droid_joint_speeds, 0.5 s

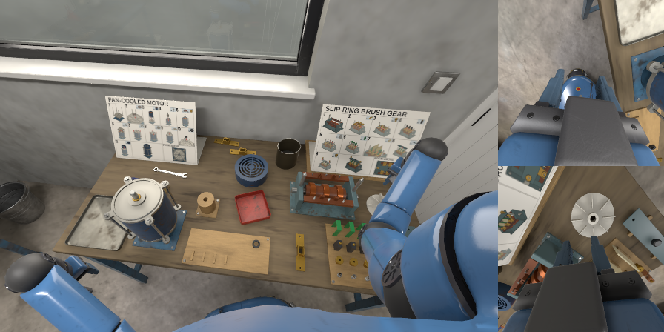R joints 52 29 81 0 -104 8, 415 -643 161, 7 -8 -99, -87 -50 -2, 35. L joints 42 -6 122 0 -107 0, 332 442 134, 13 12 -98, 67 -75 0, 58. Torso joints 745. Base. Head -13 53. Camera 103 -16 863, 59 -13 -80, -22 -98 0

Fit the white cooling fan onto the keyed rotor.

[0.12, 0.18, -0.87, 0.00, 0.49, 0.11, 0.63, 0.00, 0.00, 0.00, 0.00, 0.00, 0.00, 0.39, 0.000, 0.000, 0.000, 0.000, 0.00, 0.00]
